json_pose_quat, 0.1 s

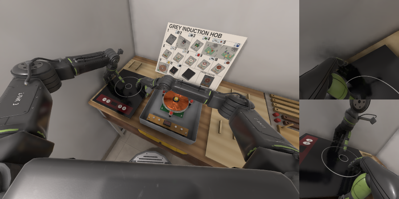R 528 79 35, 3 34 -94, 72 64 26, 78, tips 14 -2 124, 21 92 125, 4 92 125, -12 92 122, -28 93 108. L 604 266 39, -3 -26 -96, -29 -92 26, 96, tips 15 12 123, 22 -107 124, 4 -107 126, -12 -109 121, -28 -104 102. Base. Head 3 55. Camera 97 5 552, 57 3 -82, 5 -100 0
{"right": {"position": [0.528, 0.079, 0.035], "rotation": [0.055, -0.388, -0.905, -0.167], "gripper": 0.078, "thumb": [0.014, -0.002, 0.124], "index": [0.021, 0.092, 0.125], "middle": [0.004, 0.092, 0.125], "ring": [-0.012, 0.092, 0.122], "little": [-0.028, 0.093, 0.108]}, "left": {"position": [0.604, 0.266, 0.039], "rotation": [0.133, 0.980, -0.146, 0.004], "gripper": 0.096, "thumb": [0.015, 0.012, 0.123], "index": [0.022, -0.107, 0.124], "middle": [0.004, -0.107, 0.126], "ring": [-0.012, -0.109, 0.121], "little": [-0.028, -0.104, 0.102]}, "base": [0.000, 0.000, 0.000], "head": [0.048, 0.957]}

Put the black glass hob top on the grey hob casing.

{"right": {"position": [0.531, 0.086, 0.036], "rotation": [0.054, -0.388, -0.904, -0.168], "gripper": 0.067, "thumb": [0.016, 0.002, 0.125], "index": [0.021, 0.091, 0.126], "ring": [-0.012, 0.093, 0.122], "little": [-0.028, 0.093, 0.107]}, "left": {"position": [0.601, 0.257, 0.039], "rotation": [0.147, 0.978, -0.145, 0.002], "index": [0.021, -0.106, 0.124], "middle": [0.004, -0.106, 0.126], "ring": [-0.012, -0.106, 0.122]}}
